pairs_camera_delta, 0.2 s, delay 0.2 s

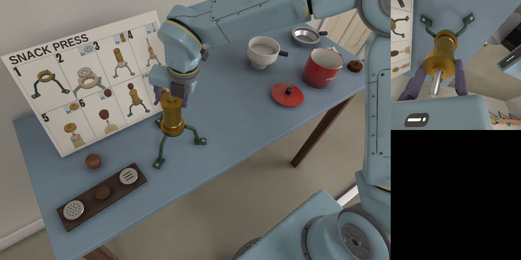R -31 -70 641, -5 58 81, 96 25 -12, 59. Camera 678, 5 -58 -81

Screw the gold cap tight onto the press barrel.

position x=-14 y=+14 z=-11 rotation rx=-2.1 ry=+27.4 rz=+38.7 grip=-8
